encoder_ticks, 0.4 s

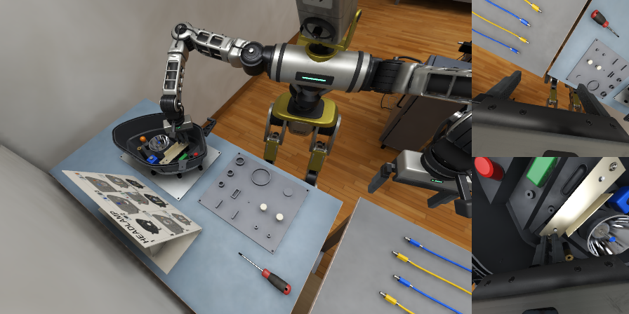R joints 61 104 -82 116 -93 69 -20, 270 -477 94, -1 0 -100, 55 -84 0, 8. L joints 124 44 -103 87 -66 102 -137, 459 240 366, 0 0 -100, 0 -100 0, 110. Torso joints 395. Base. Camera 763 -15 836, -52 -23 -82, -32 94 -7
2741,3230,1113,3365,990,2833,1819,8,3461,2549,874,3035,1294,3213,484,110,395,0,0,2048

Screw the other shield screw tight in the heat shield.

2733,3230,1119,3370,991,2831,2186,0,3462,2548,875,3034,1294,3214,483,110,394,0,0,2048
